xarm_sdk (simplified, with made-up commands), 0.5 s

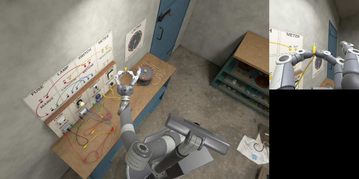R 572 145 1416, 85 -33 41, -36 -93 0, 5, tips 0 -16 159, 30 93 177, 0 12 162, -30 94 176. Base. Camera -119 443 2381, 47 -26 -85, -38 -92 7
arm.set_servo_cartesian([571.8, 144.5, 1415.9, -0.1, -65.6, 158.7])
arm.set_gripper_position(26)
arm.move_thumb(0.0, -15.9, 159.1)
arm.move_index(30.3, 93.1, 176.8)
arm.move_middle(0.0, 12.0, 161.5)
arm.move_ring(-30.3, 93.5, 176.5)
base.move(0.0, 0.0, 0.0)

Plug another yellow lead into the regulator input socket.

arm.set_servo_cartesian([574.8, 133.1, 1421.4, -0.5, -66.0, 157.1])
arm.set_gripper_position(0)
arm.move_thumb(0.0, 0.1, 149.1)
arm.move_index(30.3, 95.1, 175.8)
arm.move_middle(0.0, -12.0, 145.5)
arm.move_ring(-30.3, 94.5, 176.5)
base.move(0.2, 0.0, 0.0)
